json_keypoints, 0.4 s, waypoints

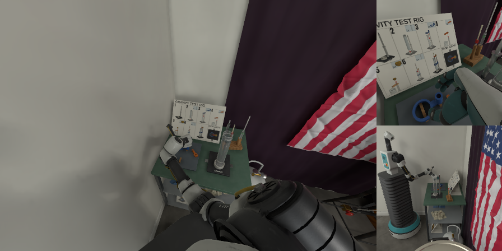R 555 -324 153, 58 -4 -81, -9 -100 -1, 44, tips 15 18 124, 24 76 125, 6 76 125, -10 40 66, -22 39 60. Base. Head -33 42. Camera 62 -48 799, 62 -41 -67, -55 -84 0
{"arm": {"points": [484.5, -318.5, 250.3, 557.5, -292.1, 153.4, 552.0, -355.5, 152.8], "thumb": [15.2, 17.5, 124.4], "index": [23.6, 76.2, 125.3], "middle": [6.3, 76.1, 125.5], "ring": [-10.0, 40.5, 66.2], "little": [-21.6, 39.1, 59.9]}, "base": [0.0, 0.0, 0.000], "head": [-0.582, 0.733]}

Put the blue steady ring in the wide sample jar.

{"arm": {"points": [447.1, -367.6, 180.8, 517.1, -337.5, 82.7, 514.8, -401.6, 82.4], "thumb": [15.1, 18.1, 124.3], "index": [24.2, 76.6, 125.7], "middle": [5.6, 76.3, 125.5], "ring": [-10.0, 40.6, 66.2], "little": [-21.5, 39.1, 60.0]}, "base": [0.0, 0.1, 0.000]}
